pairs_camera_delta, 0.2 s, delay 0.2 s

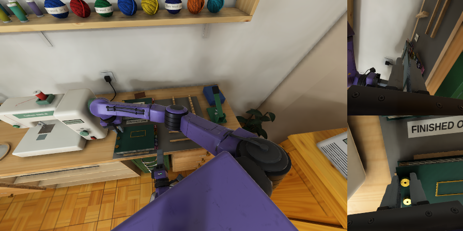R -319 86 681, 0 59 80, 98 -17 12, 21. L -69 193 599, -13 -80 59, 10 58 81, 13. Base. Head -31 54. Camera 1425, 0 -59 -81

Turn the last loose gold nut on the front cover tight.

R: position x=+0 y=+0 z=+0 rotation rx=+0.0 ry=+24.4 rz=+33.3 grip=-12 | L: position x=+0 y=+0 z=+0 rotation rx=+0.1 ry=-0.1 rz=+0.0 | base forward=+0 left=+0 turn_left=+0.0
